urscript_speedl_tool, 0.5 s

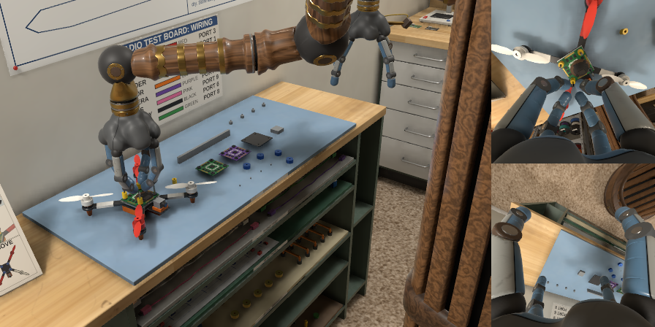R 324 537 1479, 0 100 0, -83 0 -55, 195, tips 0 -110 179, 109 0 179, 0 109 179, -109 0 179. L -272 630 1044, 0 100 1, 34 -1 94, 18, tips 0 19 179, 20 0 179, 0 -18 178, -19 0 179. Base. Camera 1598, -2 49 87, 100 3 0

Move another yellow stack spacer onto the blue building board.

speedl(in_tool([0.000, 0.000, 0.000, 0.00, 0.00, 0.00]), a=5) # right
rq_move(0) # right
set_thumb([0.000, 0.000, 0.000]) # right
set_index([0.000, 0.000, 0.000]) # right
set_middle([0.000, 0.000, 0.000]) # right
set_ring([0.000, 0.000, 0.000]) # right
speedl(in_tool([0.000, -0.001, 0.070, 0.00, -0.01, 0.00]), a=5) # left
rq_move(244) # left
set_thumb([0.000, -0.012, 0.000]) # left
set_index([-0.010, 0.000, 0.001]) # left
set_middle([0.000, 0.010, 0.001]) # left
set_ring([0.010, 0.000, 0.001]) # left
set_base([0.000, 0.000, 0.000])
